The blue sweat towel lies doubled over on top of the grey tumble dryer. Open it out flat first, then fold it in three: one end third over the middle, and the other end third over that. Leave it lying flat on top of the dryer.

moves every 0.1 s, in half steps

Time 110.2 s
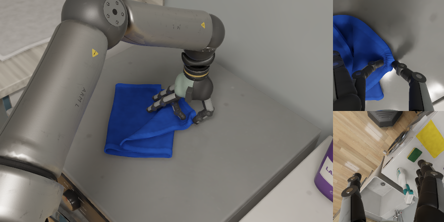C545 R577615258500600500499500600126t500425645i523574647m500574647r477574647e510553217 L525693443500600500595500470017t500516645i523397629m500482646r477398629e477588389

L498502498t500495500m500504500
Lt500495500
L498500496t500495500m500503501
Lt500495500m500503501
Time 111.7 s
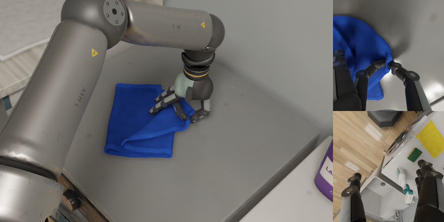C545 R577614258500600500499500600126t500425645i523574647m500574647r477574647e510553217 L525693443500600500595500470002t500506645i523404635m500487647r477404635e477588389

Li500507505r500507505
L498500498r500506504
Lr500506504
Li500503502r500505503
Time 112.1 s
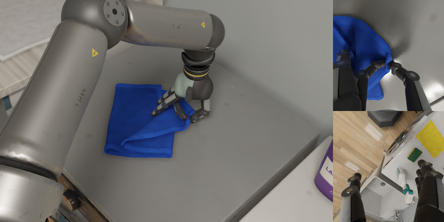C545 R577615258500600500499500600126t500425645i523574647m500574647r477574647e510553217 L525693443500600500595500470002t500506645i523411640m500487647r477412640e477588389

Li500504502
hold
Lr500502501
Li500504502r500502501
Li500504502r500502501
L494494498i500504502r500502501
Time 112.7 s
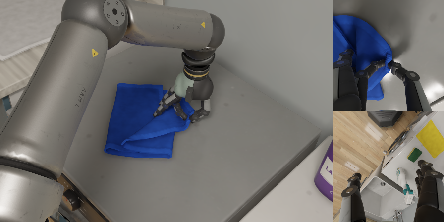C545 R577614258500600500499500600126t500425645i523574647m500574647r477574647e510553217 L525693443500600500595500470002t500506645i523416643m500487647r477416643e477588389

L488482499500502502500i500504502r500502501
L478466501502504502500r500502501
L470450504502508502500i500503501r500502501
L459450511502510504500r500502501
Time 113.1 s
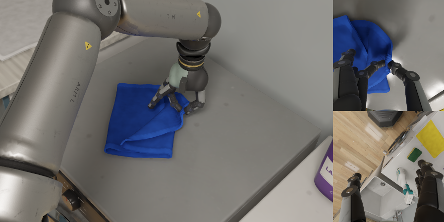C545 R577614258500600499499501600126t500425645i523574647m500574647r477574647e510553217 L520685445498600501594502466002t500506645i523421645m500487647r477418644e475583388

L445462520502514506500i500502501
L436472528500516506500
L430480533500516506500r500501500
L430490535502518504500
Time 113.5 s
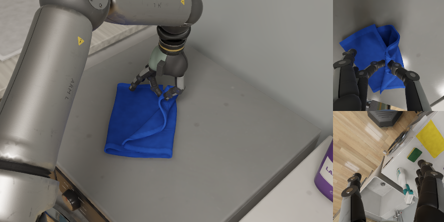C545 R577615258500600500499500600126t500425645i523574647m500574647r477574647e510553217 L506681452494600503589506455002t500506645i523422645m500487647r477420644e471579387

L432502534502518502500r500501500
L432512536502516502500r500502501
L434518536500516500500
L442522532500514500500r500502501
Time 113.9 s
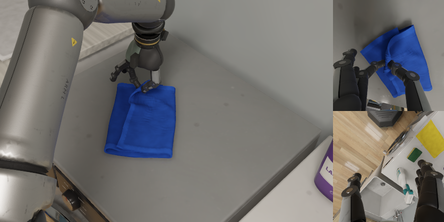C545 R577614258500600500499500600126t500425645i523574647m500574647r477574647e510553217 L492684460494600504583507444001t500506645i523422645m500487647r477421645e467581388

L454526525500510500500
L467522518502508500500
L477518512502506500500
L486510505
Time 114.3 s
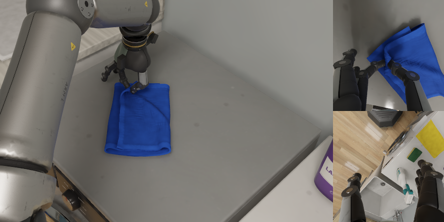C545 R577614258500600500499500600126t500425645i523574647m500574647r477574647e510553217 L486689464495600504580507440001t500506645i523422645m500487647r477422645e465585390

hold
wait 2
Lt500483490i500498499m500528485r500498499
Lt500501496i500488494m500510494r500488494
Lt500520500i500484491m500488500r500480488
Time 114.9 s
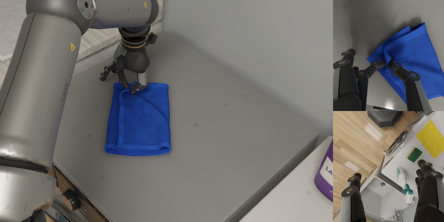C545 R577615258500600500499500600126t500425645i523574647m500574647r477574647e510553217 L486689464495600504580507440002t500507645i523419644m500487646r477419644e464585391

Lt500523500i500480486m500480500r500483490
Lt500529500i500486489m500476501r500488492
Lt500519500m500485501r500492493
Lt500510500i500494495m500495500
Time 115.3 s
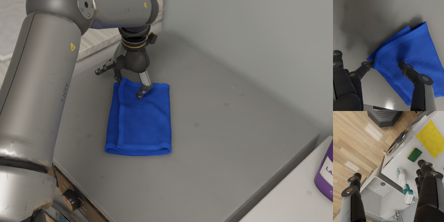C545 R577615258500600500499500600126t500425645i523574647m500574647r477574647e510553217 L486689464495600504580507440050t500534645i523400631m500466647r477401632e464585391

hold
hold
Lr500499499
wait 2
L490498503500498500500
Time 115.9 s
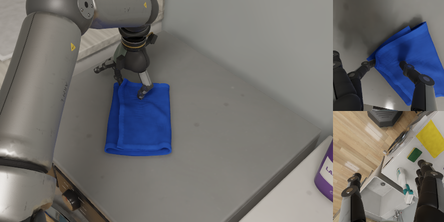C545 R577615258500600500499500600126t500425645i523574647m500574647r477574647e510553217 L486689464495600504580507440051t500535645i523397629m500467647r477398629e464585391

L477496514500494500500
L461492523500486500500
L452488529500480500500
L459474521500476498500
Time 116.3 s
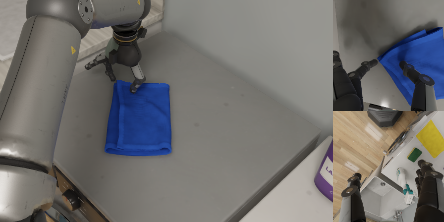C545 R577615258500600500499500600126t500425645i523574647m500574647r477574647e510553217 L479688469494600504585507448051t500535645i523397629m500467647r477398629e464589392

L478452499500470498500
L499434480500468498500
L512430467500470498500
L525430460500474496500e493462484
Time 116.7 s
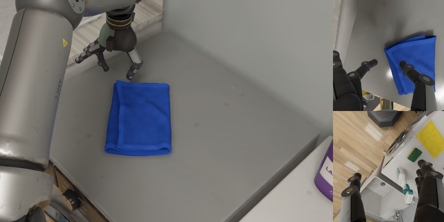C545 R577614258500600499499501600126t500425645i523574647m500574647r477574647e510553217 L477678468495600502594505466051t500535645i523397629m500467647r477398629e461581389

L535432456498476496500
L541434451498478496500
L541434451498480496500
L537438455500482496500
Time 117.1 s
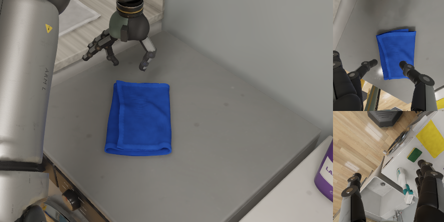C545 R577615258500600499499501600126t500425645i523574647m500574647r477574647e510553217 L486662457498600501599502485051t500535645i523397629m500467647r477398629e459572384

L533448460500484496500
L524462468498488496500
L515472479498492498500
L509482487
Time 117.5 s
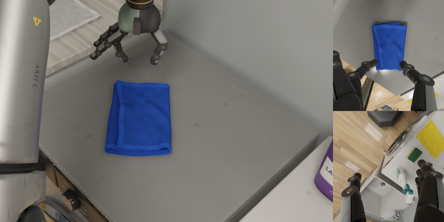C545 R577615258500600500499500600126t500425645i523574647m500574647r477574647e510553217 L492653451500600500600500495051t500535645i523397629m500467647r477398629e458566380

L502492494500498500500
L498496496
hold
hold
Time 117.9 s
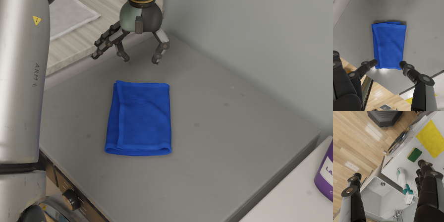C545 R577615258500600499499501600126t500425645i523574647m500574647r477574647e510553217 L493652450500600500600500496051t500535645i523397629m500467647r477398629e458565380

hold
hold
hold
hold
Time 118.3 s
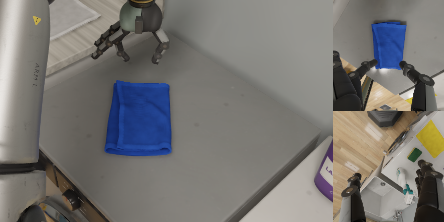C545 R577615258500600500499500600126t500425645i523574647m500574647r477574647e510553217 L493652450500600500600500496051t500535645i523397629m500467647r477398629e458565380

hold
hold
hold
hold
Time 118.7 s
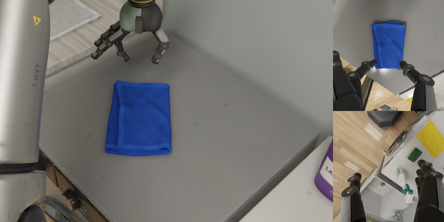C545 R577615258500600500499500600126t500425645i523574647m500574647r477574647e510553217 L493652450500600500600500496051t500535645i523397629m500467647r477398629e458565380

done
